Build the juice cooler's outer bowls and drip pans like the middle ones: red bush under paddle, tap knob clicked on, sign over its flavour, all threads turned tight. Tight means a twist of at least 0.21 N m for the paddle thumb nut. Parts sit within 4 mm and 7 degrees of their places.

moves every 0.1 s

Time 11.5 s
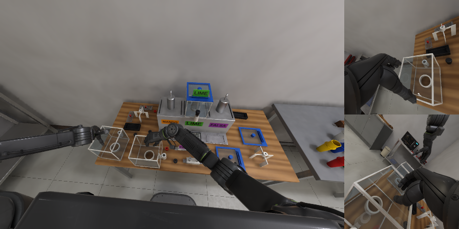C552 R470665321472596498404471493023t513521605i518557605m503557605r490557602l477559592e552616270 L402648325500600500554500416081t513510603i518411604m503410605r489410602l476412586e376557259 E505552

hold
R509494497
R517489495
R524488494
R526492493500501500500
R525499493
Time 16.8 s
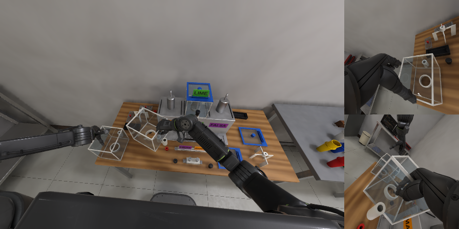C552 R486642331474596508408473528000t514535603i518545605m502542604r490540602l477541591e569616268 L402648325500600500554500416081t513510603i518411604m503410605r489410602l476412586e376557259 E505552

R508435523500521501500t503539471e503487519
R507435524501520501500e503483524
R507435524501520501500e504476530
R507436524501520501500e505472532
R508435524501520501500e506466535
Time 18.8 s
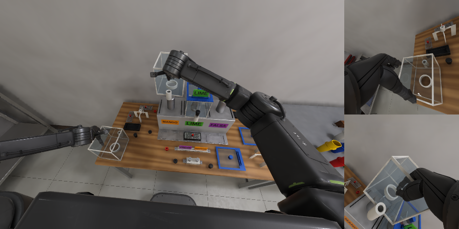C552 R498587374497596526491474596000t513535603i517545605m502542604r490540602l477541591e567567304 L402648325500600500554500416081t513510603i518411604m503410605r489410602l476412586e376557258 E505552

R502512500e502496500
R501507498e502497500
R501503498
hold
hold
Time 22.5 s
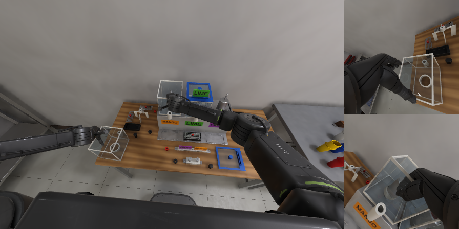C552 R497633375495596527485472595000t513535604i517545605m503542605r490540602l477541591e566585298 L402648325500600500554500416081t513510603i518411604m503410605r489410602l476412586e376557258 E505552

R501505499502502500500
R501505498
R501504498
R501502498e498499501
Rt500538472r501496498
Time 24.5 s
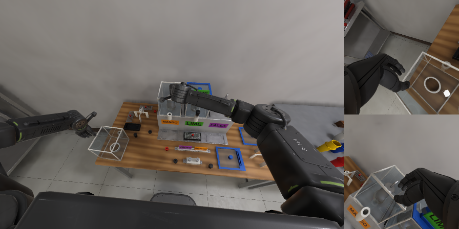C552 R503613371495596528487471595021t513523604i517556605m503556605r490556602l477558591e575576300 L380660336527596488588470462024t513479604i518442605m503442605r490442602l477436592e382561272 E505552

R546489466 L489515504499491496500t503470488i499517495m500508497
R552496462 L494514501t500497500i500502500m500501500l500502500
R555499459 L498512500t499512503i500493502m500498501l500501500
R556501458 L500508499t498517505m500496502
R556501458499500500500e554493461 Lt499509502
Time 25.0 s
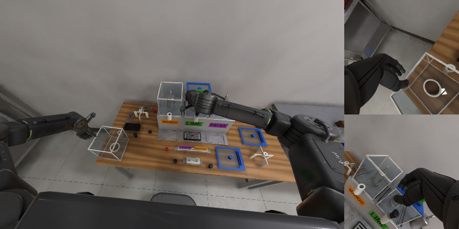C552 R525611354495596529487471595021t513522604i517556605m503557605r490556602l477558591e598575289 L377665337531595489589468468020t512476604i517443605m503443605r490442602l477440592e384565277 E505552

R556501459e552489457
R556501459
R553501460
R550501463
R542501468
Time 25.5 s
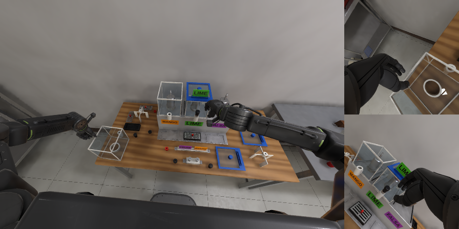C552 R547611338495596528487471595021t513522604i517556605m503557605r490556602l477558591e618570268 L377665337530595489589468468023t512478604i517443605m503443605r490442602l477441592e384565277 E505552

R534501474
R521500484
hold
hold
hold
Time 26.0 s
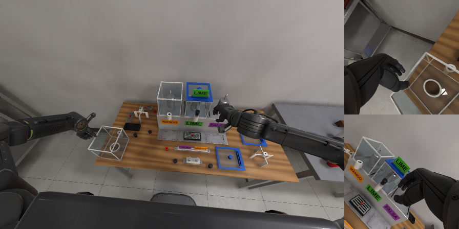C552 R554611333495596528487472595021t513522604i517556605m503557605r490556602l477558591e624567258 L377666337530595489589468468023t512478604i517443605m503443605r490442602l477441592e385565277 E505552

hold
L501499499
R501500498
R501501498
hold
hold
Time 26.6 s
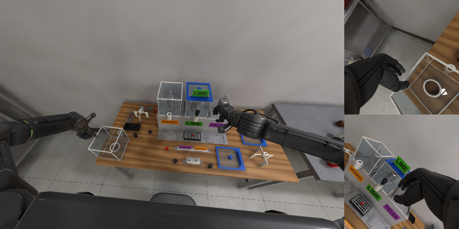C552 R554612333495596528487472595021t513522604i517556605m503557605r490556602l477558591e624567258 L377666337530595489589468468023t512478604i517443605m503443605r490442602l477441592e385565277 E505552

hold
L500504500
L500508501499499500500
L500512502
L500514502
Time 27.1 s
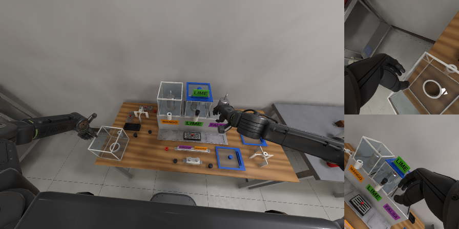C552 R554612333495596528487472595021t513522604i517556605m503557605r490556602l477558591e624567258 L377669338531595489589467469023t512478604i517443605m503443605r490442602l477441592e386567279 E505552

L501519501e512511512
L501523500
L501526499
L500525499t500497500i500502500m500503500r500503500l500503500
L500522498t500495500i500505500m500505500r500505500l500505500
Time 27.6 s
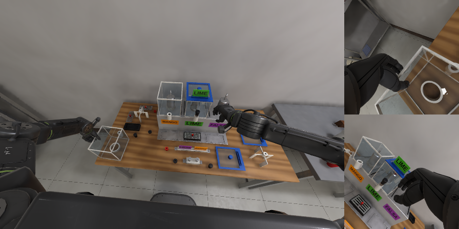C552 R554612333495596528487472595021t513522604i517556605m503557605r490556602l477558591e624567258 L377679338531594489589467469020t512477604i517444605m503444605r490444602l477442592e391574283 E505552

L500517499m500505500r500505500l500505500
L501511498t500496500i500505500m500505500r500505500l500505500
Lt500496500i500505500m500505500r500505500l500506500
L501500499t500496500i500505500m500506500r500505500l500506500
Lt500496500i500505500m500506500r500505500l500506500
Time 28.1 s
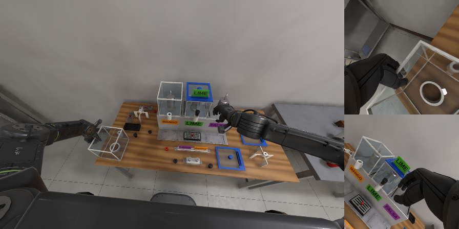C552 R554612333495596528487472595021t513522604i517556605m503557605r490556602l477558591e624567258 L377683338530595489589468469006t512470604i517451606m503453606r490452602l477451592e394578284 E505552

Lt500496500i500501500m500506500r500505500l500506500
Lt500499500i500502499m500501499r500506500
L501499499t502484494i500511496m500505497r500505500l500504500
Lt505468482i499520491m501510494
Lt507461471i498526485m501514491
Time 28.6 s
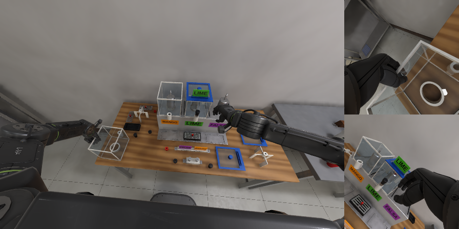C552 R554612333495596528487472595021t513522604i517556605m503557605r490556602l477558591e624567258 L377683338530595489589468469000t514465603i518453605m504455605r489458603l476458592e394578285 E505552

Lt506463473m501514492r501508496
Lt505465476i498524487
Lt503471483i498520491m500512494r502506497
L500498499500500499500t503469481i498521490r502505498
L500496499t505464474i498524486m502512493r502506497
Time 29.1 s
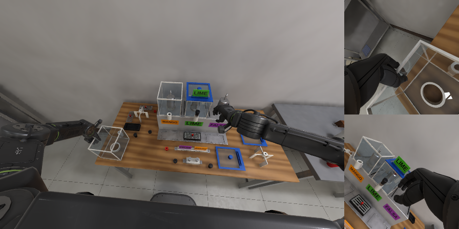C552 R554612333495596528487472595021t513522604i517556605m503557605r490556602l477558591e624567258 L377683338530595489589468468000t514465603i518454605m501457605r490460602l476458592e394578285 E505552

L501492499t505462472i498525485m503512493
L502486499500501499500r501507496
L504480499r501506497
L508474500500504499500r501504498
R501499498 L514468503500507499500i498526484m500513492r500499500
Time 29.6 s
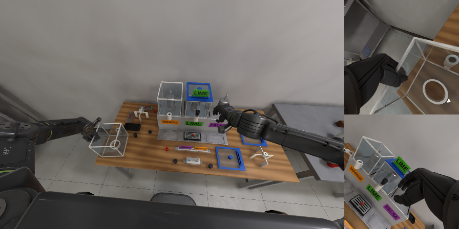C552 R554612333495596528487472595021t513522604i517556605m503557605r490556602l477558591e624567258 L379677338529595488589468466000t516465603i517453605m505456605r490464600l476458592e391574283 E505552

L522463506500512499500
L529461509500516499500t502463473i498527484r500501500e490475497
L535459511500519498500
L539458512500521498500
L540457512500522498500r501500500
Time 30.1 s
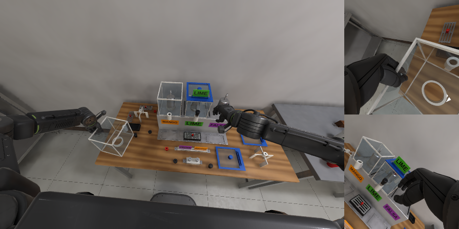C552 R554612333495596528487472595021t513522604i517556605m503557605r490556602l477558591e624567258 L392660343525595481577469444000t515465603i518453605m503457604r490463601l476458592e387563281 E505552

L541457512499523499500
L541457512499522499500
L541457512499522499500t502463473r500503499
L541457512500522498500e503484508
L541458512500522498500
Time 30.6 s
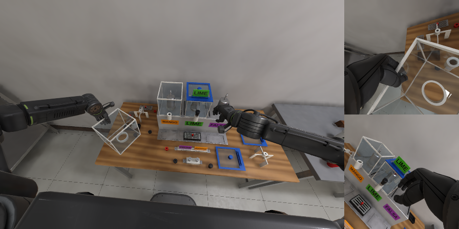C552 R554611333495596528487472595021t513522604i517556605m503557605r490556602l477558591e624567258 L409642349517595474555469422000t515465603i518453605m503457604r490463601l476458592e386556281 E505552

L541457513499523498500t501463473r500499500
L541457512499523499500
L540457512499522499500
L540458512499522499500r501503499
L541458512499522499500
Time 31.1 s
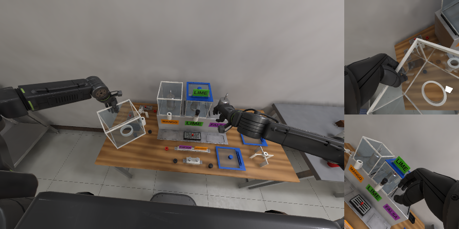C552 R554611333495596528487472595021t513522604i517556605m503557605r490556602l477558591e624567258 L426624354507595469526468409000t515465603i518453605m502457604r490462601l476458592e389550285 E505552

L541458512499522499500
L541457512499522499500e517483518
L540457512499522499500
L540457511499522499500
L540458511499522499500
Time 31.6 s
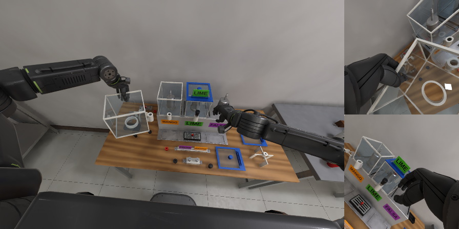C552 R554612333495596528487472595021t513522604i517556605m503557605r490556602l477558591e624567258 L443607360497595469494468405000t515465603i518453605m502457604r490462601l476458592e395543292 E505552

L541458511499522499500t500463473i498527484r500501499
L541457511499522499500
L540458511499522499500
L540458511499522500500r500503499e531485519
L540458511500522500500e534484519
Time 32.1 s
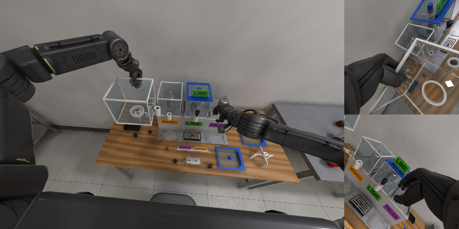C552 R554612333495596528487472595021t513522604i517556605m503557605r490556602l477558591e624567258 L460590366487595471463468413000t514465603i517453605m502457604r490462601l476458592e406538300 E505552

L540457510500522500500e537480518
L540458510499522499500t500463473m502513492r500499500e541478516
L540457510499522500500e546473514
L540458510499522500500e551471512
L539457511500522500500t499464474r501503499e555473510
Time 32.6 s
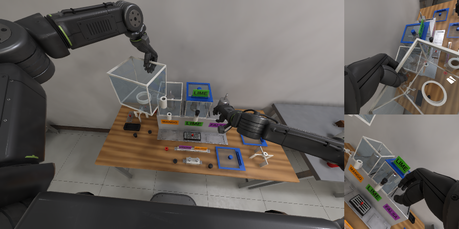C552 R554612333495596528487472595021t513522604i517556605m503557605r490556602l477558591e624567258 L477572371478595477436468430000t514465603i517453605m503456605r489461602l476458592e423527306 E505552

L538459510500522500500e558479509
L535460509500521500500e560486508
L531466507499518500500e559494506
L526472505499515500500r500501499e559494502
L518480503499510500500e550496499
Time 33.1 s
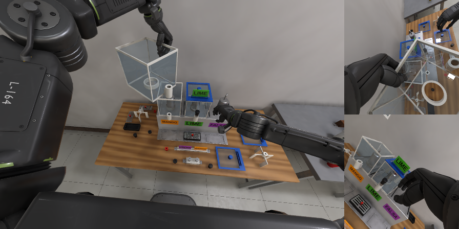C552 R554612333495596528487472595021t513522604i517556605m503557605r490556602l477558591e623567257 L491558376473595484419468451000t514465603i517453605m503456605r490462602l476458592e446520308 E505552

L509486501500506501500e533497497
Le518500499
Lr501503499
hold
hold
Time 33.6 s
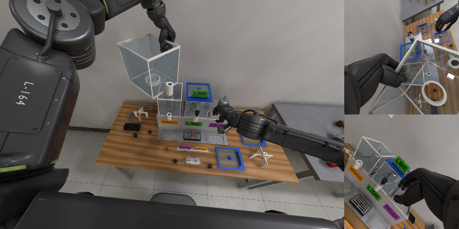C552 R554612333495596528487472595021t513522604i517556605m503557605r490556602l477558591e624567258 L493556377472595485417469453000t514465603i517453605m503456605r490462602l476458592e453519308 E505552

B501501497
B504502490
B509505478
B515507466
B520510454
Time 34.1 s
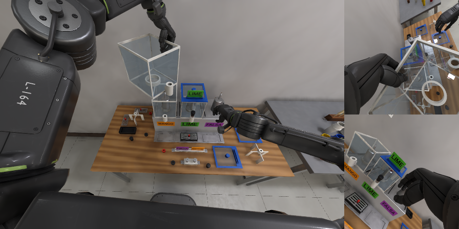C552 R554612333495596528487472595021t513522604i517556605m503557605r490556602l477558591e623568260 L493556377472595486417469453000t514465603i517453605m503456605r490462602l476458592e452519307 E505552

B524511445
B528513436
B531514429
L500498496499500501500 B533516423
B534516420
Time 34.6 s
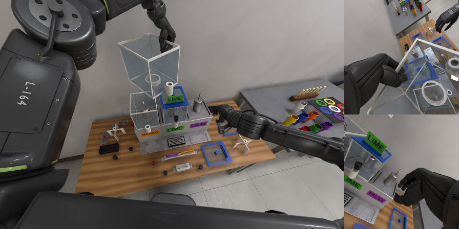C552 R554612333495596528487472595021t513522604i517556605m503557605r490556602l477558591e623567259 L493556377472595485417468453000t514465603i517453605m503456605r490462602l476458592e451519305 E505552

B536516418
B536516417
B535516419
B533515422
B531514428
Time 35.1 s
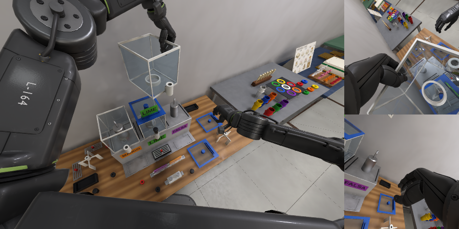C552 R554612332495596528487472595021t513522604i517556605m503557605r490556602l477558591e623567259 L493556377472595485417468453000t514465603i517453605m503456605r490462602l476458592e452519304 E505552

B528513435
B524512444
L498498495 B520510453
B515508464
B511505476
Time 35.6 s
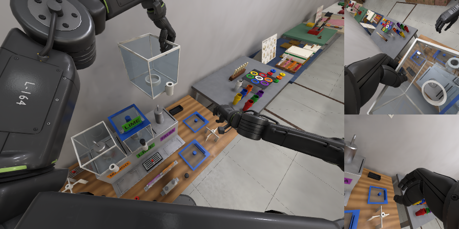C552 R554612332495596528487472595021t513522604i517556605m503557605r490556602l477558591e624567257 L493556376472595485417468453000t514465603i517453605m503456605r490462602l476458592e453519306 E505552

Lt498464474i498528483m501513492r500501499 B505502488
hold
hold
Lm501513493r501503498
hold
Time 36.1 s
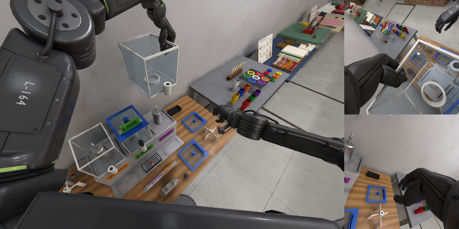C552 R554612333495596528487472595021t513522604i517556605m503557605r490556602l477558591e624567258 L493556377472595485417468453000t513465603i518454605m503456605r490461601l476458592e453519308 E505552

hold
Lm502514492
hold
hold
hold
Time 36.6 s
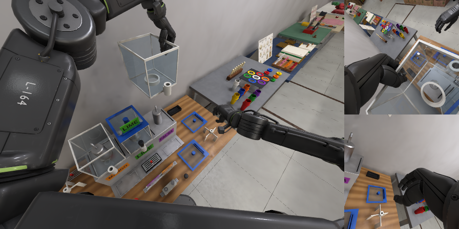C552 R554612333495596528487472595021t513522604i517556605m503557605r490556602l477558591e623567257 L493556377472595485417468453000t512465603i518454605m503456605r490461601l476458592e453519308 E505552

hold
hold
L498510497
L498523497
L497540495
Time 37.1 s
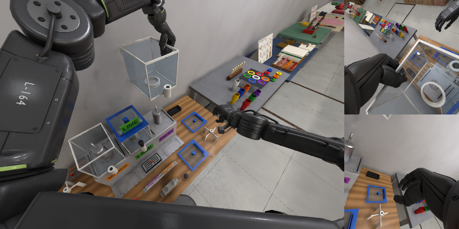C552 R554612333495596528487472595021t513522604i517556605m503557605r490556602l477558591e623567258 L493561377472595485417468453000t512465603i518454605m503456605r490461601l476458592e451519308 E505552

L496549495
L496554494
L497554495
L497548495
L498541496
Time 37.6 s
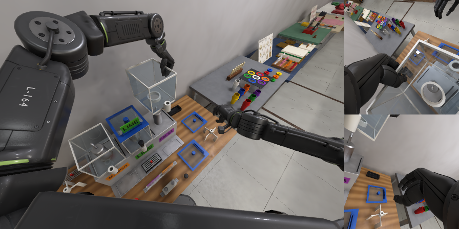C552 R554612333495596528487472595021t513522604i517556605m503557605r490556602l477558591e624567257 L492584376472595485417468453000t512465603i518454605m503456605r490461601l476458592e444526311 E505552

L499529496
L499519497
L499509497
hold
hold
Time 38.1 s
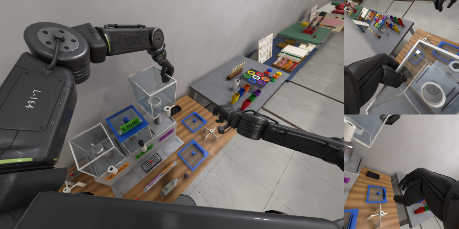C552 R554612333495596528487472595021t513522604i517556605m503557605r490556602l477558591e624567257 L492591375472595485417468453000t512465603i518454605m503456605r490461601l476458592e442530312 E505552

L499498498
hold
hold
L498501498499502499500
L497505498499503498500r500502499
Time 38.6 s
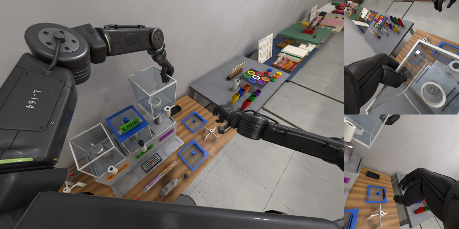C552 R554612333495596528487472595021t513522604i517556605m503557605r490556602l477558591e623567257 L492592375473595485417469454000t512465603i518454605m503456605r490461601l476458592e442531312 E505552

L497514498499503498500
L498521498499502499500
L499528498e504516503
L500530498e505516503
L500527497e506516503
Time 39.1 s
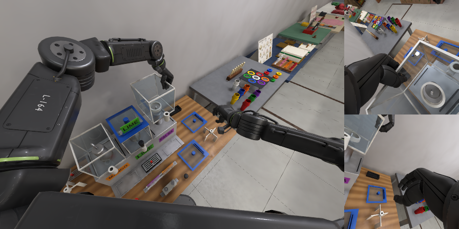C552 R554613333495596528487472595021t513522604i517556605m503557605r490556602l477558591e624568257 L491604376474596485415471456000t512466603i518454605m503456605r489460601l476458592e441537313 E505552

L499522497e506514502
L499518497e506514502
L499514498e506510501
L499513498
L499514498
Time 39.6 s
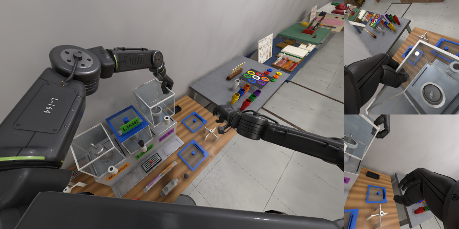C552 R554612333495596528487472595021t513522604i517556605m503557605r490556602l477558591e624568257 L491612375474596485415471456000t512466603i518454605m503456605r489460601l476458592e442541314 E505552

L499520498
L499526498
L499532498
L499533498
L499532498
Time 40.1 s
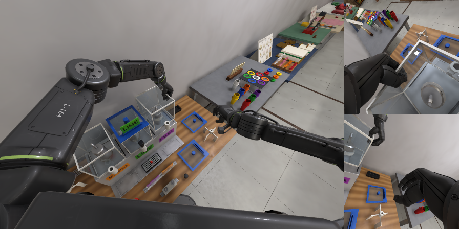C552 R554612333495596528487472595021t513522604i517556605m503557605r490556602l477558591e623568257 L491625375474596485415471456000t512466603i518454605m503456605r489460601l476458592e444549315 E505552

L499529497e506529499
L499524497
L499519497
L499513498
L499509498
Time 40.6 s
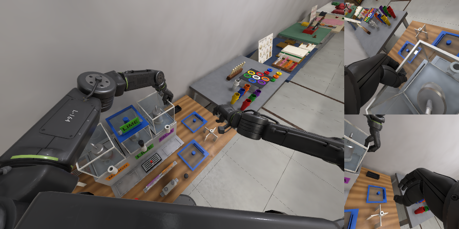C552 R554612333495596528487472595021t513522604i517556605m503557605r490556602l477558591e624567257 L491634375475596485415471456000t512465603i518454605m503456605r489460601l476458592e445558314 E505552

L499505498
L499503497
hold
hold
L496500497
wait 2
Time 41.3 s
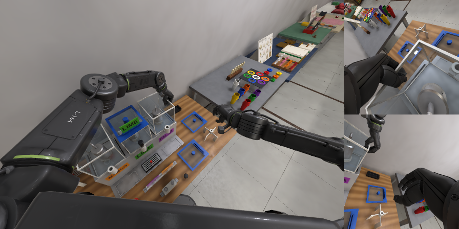C552 R554612333495596528487472595021t513522604i517556605m503557605r490556602l477558591e623567258 L492636376474596486415471456000t512465603i518454605m503456605r489460602l476458592e446560314 E505552

L496494497
L496488496
L497488497
hold
hold
